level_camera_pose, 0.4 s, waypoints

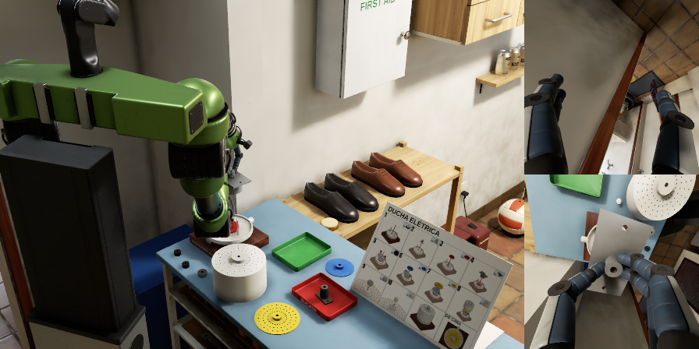R -117 967 1742, 0 100 -5, -52 -4 -85, 13, tips 0 -15 144, 12 15 146, -12 15 146. L -855 1017 1924, -21 88 43, -37 33 -87, 126, tips 0 75 145, 12 -74 147, -12 -74 147. Base. Camera 2129, -1 49 87, 100 2 0
R471742686500600495448496415013t500500500i500500500m500500500 L286754731479588543463533413126t500500500i500500500m500500500 B500500500

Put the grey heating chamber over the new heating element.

R466746692500600495455496411000t500509497i500491497m500491497 L286754731479588543463533414126 B500501500
